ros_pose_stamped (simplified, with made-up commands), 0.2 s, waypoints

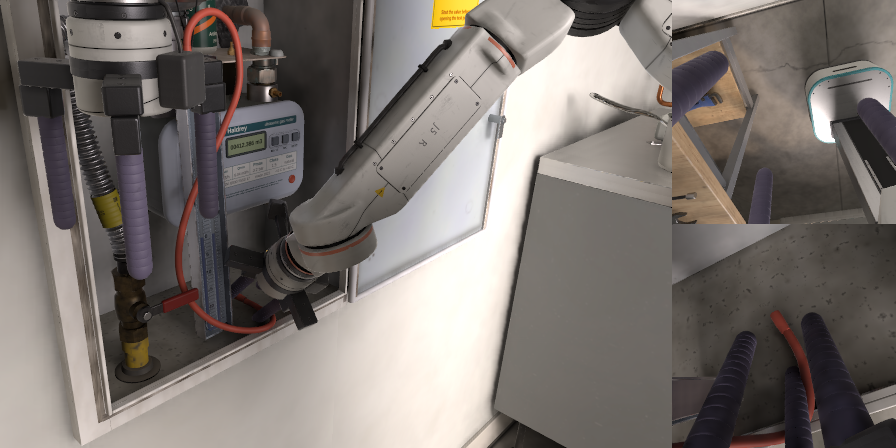R 707 48 799, 71 -8 -70, 23 -91 34, 45. L 525 308 1046, 0 0 -100, 0 -100 0, 116. Camera 126 522 1236, 61 -69 -39, -73 -68 4
right_pose: {position: {x: 0.7070, y: 0.0477, z: 0.7993}, orientation: {x: 0.905, y: 0.173, z: 0.371, w: 0.116}}
right_gripper: {position: 0.0445}
left_pose: {position: {x: 0.5251, y: 0.3076, z: 1.0459}, orientation: {x: 1.000, y: 0.000, z: -0.001, w: 0.000}}
left_gripper: {position: 0.1160}

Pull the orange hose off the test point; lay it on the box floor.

right_pose: {position: {x: 0.7071, y: 0.0476, z: 0.7992}, orientation: {x: 0.905, y: 0.173, z: 0.371, w: 0.116}}
right_gripper: {position: 0.0478}
left_pose: {position: {x: 0.5252, y: 0.3075, z: 1.0458}, orientation: {x: 1.000, y: 0.000, z: -0.001, w: 0.000}}
